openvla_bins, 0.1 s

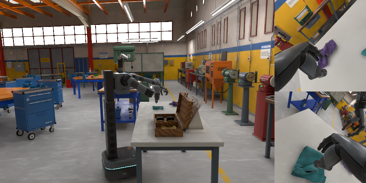R 251 135 2667, 3 99 17, 12 -17 98, 36, tips 17 21 124, 26 73 124, 6 73 125, -13 40 67. L 380 42 2870, 8 99 13, -95 3 32, 39, tips 17 -19 124, 26 -75 125, 6 -75 125, -13 -40 67. Base. Camera 1429, -3 -99 -15

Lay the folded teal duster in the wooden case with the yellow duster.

133 133 137 127 125 127 95 128 128 128 128 128 128 128 128 128 128 128 128 128 128 128 128 128 128 106 128 128 128 128 128 128 128 128 128 128 128 128 128 128 128
